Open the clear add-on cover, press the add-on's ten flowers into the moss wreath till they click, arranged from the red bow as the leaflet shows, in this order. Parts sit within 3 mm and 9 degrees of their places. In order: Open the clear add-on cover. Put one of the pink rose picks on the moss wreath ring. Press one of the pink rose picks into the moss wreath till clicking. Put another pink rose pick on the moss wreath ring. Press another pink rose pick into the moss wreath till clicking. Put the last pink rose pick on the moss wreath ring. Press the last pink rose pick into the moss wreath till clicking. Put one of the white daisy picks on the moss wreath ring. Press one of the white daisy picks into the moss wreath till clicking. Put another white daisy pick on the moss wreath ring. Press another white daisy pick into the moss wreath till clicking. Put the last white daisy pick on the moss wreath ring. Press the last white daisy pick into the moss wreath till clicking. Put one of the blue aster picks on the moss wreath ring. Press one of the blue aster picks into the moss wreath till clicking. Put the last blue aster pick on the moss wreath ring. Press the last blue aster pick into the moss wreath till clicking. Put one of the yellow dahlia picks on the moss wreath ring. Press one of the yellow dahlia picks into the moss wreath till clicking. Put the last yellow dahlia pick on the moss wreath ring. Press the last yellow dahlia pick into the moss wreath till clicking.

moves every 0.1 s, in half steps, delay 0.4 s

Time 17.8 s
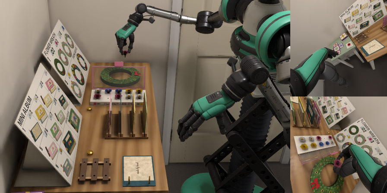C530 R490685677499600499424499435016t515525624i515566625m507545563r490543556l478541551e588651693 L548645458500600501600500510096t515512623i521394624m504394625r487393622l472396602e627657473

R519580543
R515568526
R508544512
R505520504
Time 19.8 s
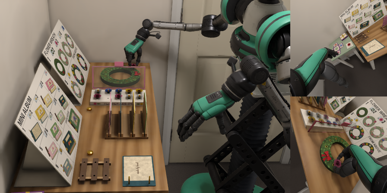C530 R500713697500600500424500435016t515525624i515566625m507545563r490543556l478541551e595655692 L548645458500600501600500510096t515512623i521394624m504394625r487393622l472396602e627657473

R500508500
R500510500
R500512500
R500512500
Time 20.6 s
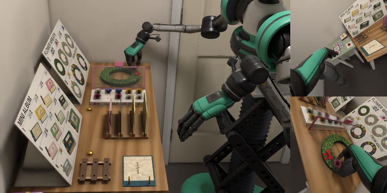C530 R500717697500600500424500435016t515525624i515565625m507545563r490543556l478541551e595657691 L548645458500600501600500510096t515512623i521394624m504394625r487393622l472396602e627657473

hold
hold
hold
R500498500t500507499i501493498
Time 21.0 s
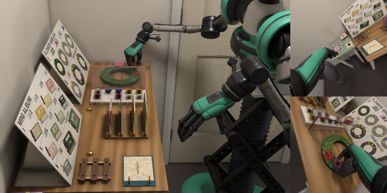C530 R500717696500600500424500435016t516525624i515565625m507545563r490543556l478541551e595657691 L548645458500600501600500510096t515512623i521394624m504394625r487393622l472396602e627657473

Rt500501500i500499500
R500496500t500499500i500501500
R500494500t500499500i500502500
R500486500t500498500i500502500
R498478499t500498500i500502500
R493478495t500494500i500508500m500499503r500499502l500499501
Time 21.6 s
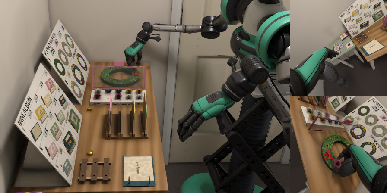C530 R500716696500600500424500435017t516524624i515566625m507545563r490543556l478541551e595657691 L548645458500600501600500510096t515512623i521394624m504394625r487393622l472396602e627657473

R487482490t500495500i500507500m500498507r501497504l500499503
R479490483t500498500m500498507r500498506l501498506
R473496478m500499507r500499504
R478506480m499500505
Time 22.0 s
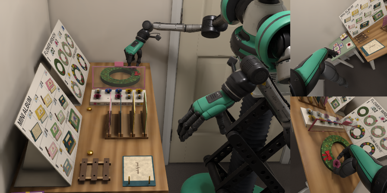C530 R500714696500600500424500435020t516522624i515568626m507545563r490543556l478541551e595656692 L548645458500600501600500510096t515512623i521394624m504394625r487393622l472396602e627657473

R488512488r500500502l500500502
R495518496r500500502l500500502
R499526497t499501500r500500502
R500530500r500500502l500500502
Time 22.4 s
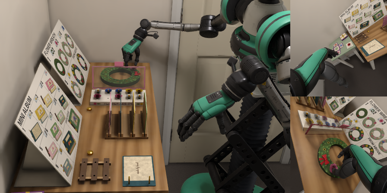C530 R496712693500600500424500435026t515518624i515575626m507543570r490540562l479539556e592656691 L548645458500600501600500510096t515512623i521394624m504394625r487393622l472396602e627657473

R502532501t498503500r500500502
R502532501t498504500
Rr500500501
Rt497505501l501500500
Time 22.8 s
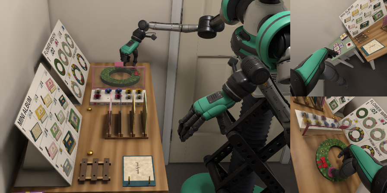C530 R494713692500600500424500435028t516516624i515576626m506543573r490540564l478539558e590656689 L548645458499600501600501510096t515512623i521394624m504394625r487393622l472396602e627657473

Rt497506501
hold
R502510501t496500500i500505500
R499472497497500501500
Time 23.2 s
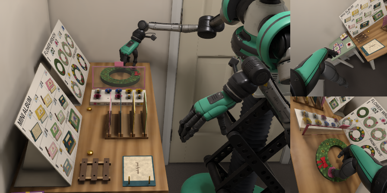C530 R494713692501600501424501435029t516515624i515576626m506543573r490540566l478539560e589656689 L549645458499600501600501510096t515512623i521394624m504394625r487393622l472396602e627657473

R494430489497500501500t497498500m500500501
R494398474496502498500t500497500
R495400450493502497500t502497500
R493412430490502493500
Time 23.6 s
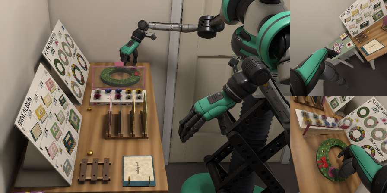C530 R494713692502600501424502435029t514517625i515578626m506543574r490540566l479539560e589656690 L548646458499600501599500510096t515512623i521394624m504394625r487393622l472396602e627657473

R487434412488502493500
R484458400487504490500
R483480391487504490500
R485496387487504490500
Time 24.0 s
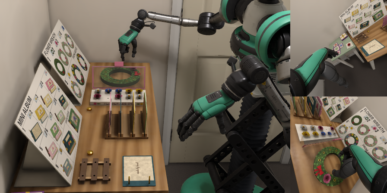C530 R493695685503600498423501436033t514514625i515580626m506543574r490540566l479539560e590653693 L548645458500600501600500510096t515512623i521394624m504394625r487393622l472396602e627657473

R485512385486504492500
R484524389486504492500
R484538393486504492500
R484550398489502491500
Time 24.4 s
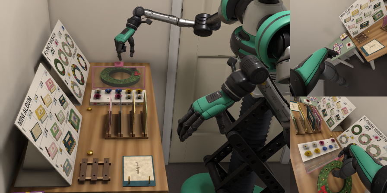C530 R490687664509599490421501438034t515513625i515580626m506543574r490540566l479539560e585653690 L548645458500600501600500510096t515512623i521394624m504394625r487393622l472396602e627657473

R486560405490502493500
R484568415492502494500
R488570436494502498500
R491564459
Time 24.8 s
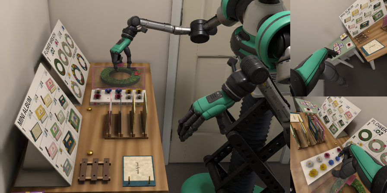C530 R487693642515597480420500440034t515513625i515580626m506543574r490540566l479539560e579658681 L548645458500600501600500510096t515512623i521394624m504394625r487393622l472396602e627657473

R495546481
R496522494
hold
hold
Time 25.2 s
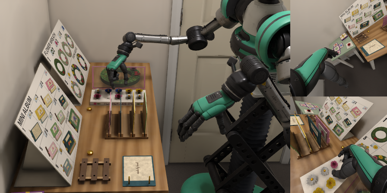C530 R484706626519595475419500441034t515513625i515580626m506543574r490540566l479539560e575663670 L548645458500600501600500510096t515512623i521394624m504394625r487393622l472396602e627657473

R502500501
hold
hold
hold
R500510500t500506500i500495500
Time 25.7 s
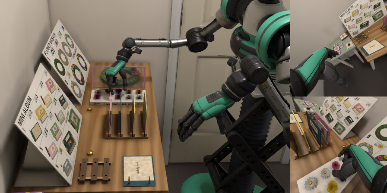C530 R483711624518595475419500441034t515513625i515580626m506543574r490540566l479539560e574664667 L548645458500600501600500510096t515512623i521394624m504394625r487393622l472396602e627657473

R502522501
R502528501i500495500
R499526502t500505500i500494500
R500518500t500505500i500494500
R500512500i500494500
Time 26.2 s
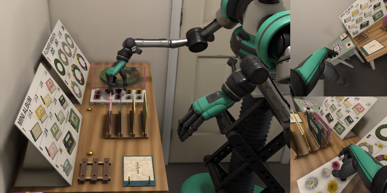C530 R483711625518595475419500441033t515514625i515580626m506543574r490540566l479539560e574664667 L548645458500600501600500510096t515512623i521394624m504394625r487393622l472396602e627657473

Rt500505500i500494500
Rt500505500i500494500
Rt500506500i500493500
Rt500504499i500496499
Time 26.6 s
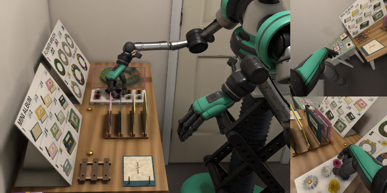C530 R483717625518595475419500441022t515521625i515573626m506543574r490540566l479539560e574665666 L548645458500600501600500510096t515512623i521394624m504394625r487393622l472396602e627657473

R500500500t501508498i501492498m500501498r500500498l500500498
Rt501511497i501489497m500500497r500500497
Ri501489497m500500497l501500497
Rt501512497i502487496m500500497r500500497
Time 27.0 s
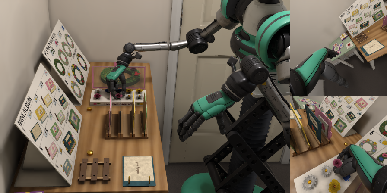C530 R483717625518595475419500441016t515524625i515568626m506543574r490540566l479539560e574665666 L548645458500600501600500510096t515512623i521394624m504394625r487393622l472396602e627657473

Rm500500497r500500497l501501497
R500486500t501513497m500500497
R500462504m500500497r500500497l500500498
R499436519m500500497l500500498
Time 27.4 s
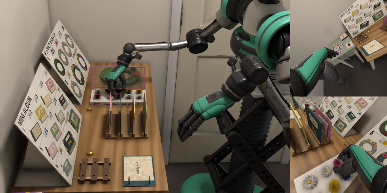C530 R483717625518595475419500441015t515526625i515567626m506543572r490540563l479539558e574665666 L548645458500600501600500510096t515512623i521394624m504394625r487393622l472396602e627657473

R497418542m500500497r500501497l500500498
R495410563
R496412576m500500497r500501498l500501498
R496418587499504497500
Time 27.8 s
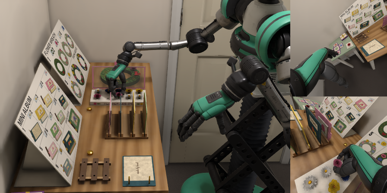C530 R483714625518595475419500441015t515525624i516566625m506544568r490540560l479540555e575665666 L548645458500600501600500510096t515512623i521394624m504394625r487393622l472396602e627657473

R493426593499508497500
R493436599500516500500i501488497m500501499r500501499l500501499
R492450605500524500500
R493472604501530498500
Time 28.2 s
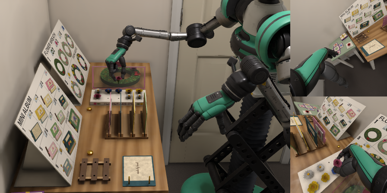C530 R482697636517595475419499441015t515525625i516566625m506544565r490541558l479540552e574660674 L548645458500600501600500510096t515512623i521394624m504394625r487393622l472396602e627657473

R493498593499530497500r499501499
R495534574500530500500
R495566552500530500500
R496592529501530498500
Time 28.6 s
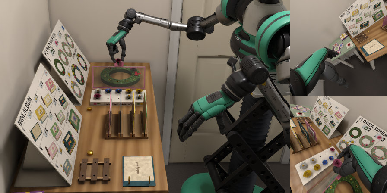C530 R481684655515595473413499450015t515525624i516567625m506544563r490542556l478541551e576654682 L548645458500600501600500510096t515512623i521394624m504394625r487393622l472396602e627657473

R499604508500530500500
R500602494500528500500
R501586487502522501500
R499556487502514501500
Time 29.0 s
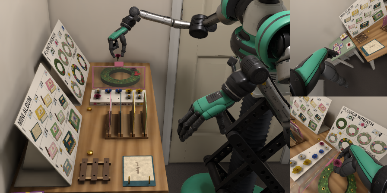C530 R480689671509595470405500470015t515526624i515567625m506545563r490543556l478542551e580654685 L548645458500600501600500510096t515512623i521394624m504394625r487393622l472396602e627657473

R501528492
hold
hold
hold
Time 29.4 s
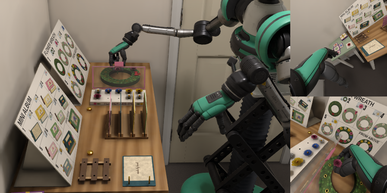C530 R479708671504595469401500488015t515526624i515567625m506545563r490543556l478542551e584661682 L548645458500600501600500510096t515512623i521394624m504394625r487393622l472396602e627657473

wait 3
R501500498
R500500494
R501502487
R502502486
R501504487
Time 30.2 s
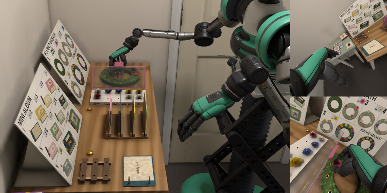C530 R480712670503595469400500490015t515526624i515567625m506545563r490543556l478542551e585662681 L548645458500600501600500510096t515512623i521394624m504394625r487393622l472396602e627657473

R503502488
R503502488
R501502487
R499504491
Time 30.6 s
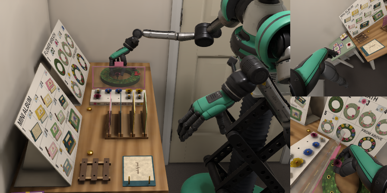C530 R480712668503595469400500490015t515526624i515567625m506545563r490543556l478542551e585663680 L548645458500600501600500510096t515512623i521394624m504394625r487393622l472396602e627657473

R500504496
R500506500
R500508500
R500508500
